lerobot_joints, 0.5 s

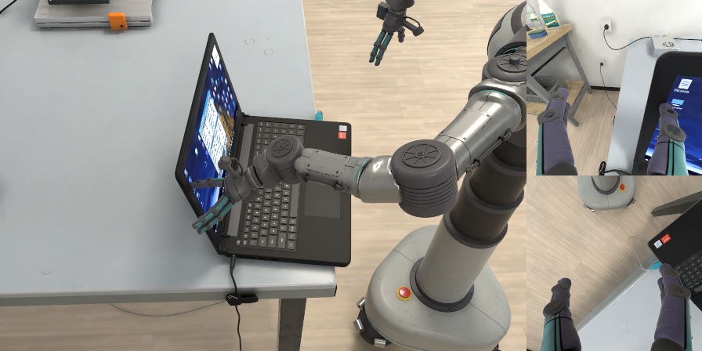R joints 125 -12 40 86 -35 -48 -31, 324 28 192, 0 0 -100, 0 100 0, 83, tips 0 -50 96, 8 49 97, -8 49 97. L joints 76 96 82 89 14 47 -3, 302 610 225, 48 78 -40, 79 -58 -19, 83, tips 0 52 95, 8 -49 97, -8 -49 97. Torso joints 379. Camera -141 920 990, 42 -45 -79, -73 -69 0
{"right_j1.pos": 125.1, "right_j2.pos": -12.5, "right_j3.pos": 39.5, "right_j4.pos": 86.4, "right_j5.pos": -35.1, "right_j6.pos": -47.7, "right_j7.pos": -31.0, "right_grip.pos": 100, "right_thumb_x.pos": 0.0, "right_thumb_y.pos": -49.8, "right_thumb_z.pos": 96.1, "right_index_x.pos": 7.6, "right_index_y.pos": 49.0, "right_index_z.pos": 96.9, "right_middle_x.pos": -7.6, "right_middle_y.pos": 49.0, "right_middle_z.pos": 96.9, "left_j1.pos": 76.2, "left_j2.pos": 96.0, "left_j3.pos": 81.7, "left_j4.pos": 89.4, "left_j5.pos": 14.4, "left_j6.pos": 46.9, "left_j7.pos": -3.3, "left_grip.pos": 100, "left_thumb_x.pos": 0.0, "left_thumb_y.pos": 51.8, "left_thumb_z.pos": 95.4, "left_index_x.pos": 7.6, "left_index_y.pos": -49.3, "left_index_z.pos": 96.7, "left_middle_x.pos": -7.6, "left_middle_y.pos": -49.3, "left_middle_z.pos": 96.7, "t1.pos": 378.6}

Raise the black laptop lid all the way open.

{"right_j1.pos": 125.1, "right_j2.pos": -12.5, "right_j3.pos": 39.5, "right_j4.pos": 86.3, "right_j5.pos": -35.1, "right_j6.pos": -47.7, "right_j7.pos": -31.0, "right_grip.pos": 100, "right_thumb_x.pos": 0.0, "right_thumb_y.pos": -49.8, "right_thumb_z.pos": 96.1, "right_index_x.pos": 7.6, "right_index_y.pos": 49.0, "right_index_z.pos": 96.9, "right_middle_x.pos": -7.6, "right_middle_y.pos": 49.0, "right_middle_z.pos": 96.9, "left_j1.pos": 69.5, "left_j2.pos": 70.4, "left_j3.pos": 76.2, "left_j4.pos": 44.3, "left_j5.pos": 13.8, "left_j6.pos": 24.9, "left_j7.pos": 3.6, "left_grip.pos": 100, "left_thumb_x.pos": 0.0, "left_thumb_y.pos": 49.8, "left_thumb_z.pos": 96.4, "left_index_x.pos": 7.6, "left_index_y.pos": -49.3, "left_index_z.pos": 96.7, "left_middle_x.pos": -7.6, "left_middle_y.pos": -49.3, "left_middle_z.pos": 96.7, "t1.pos": 378.5}
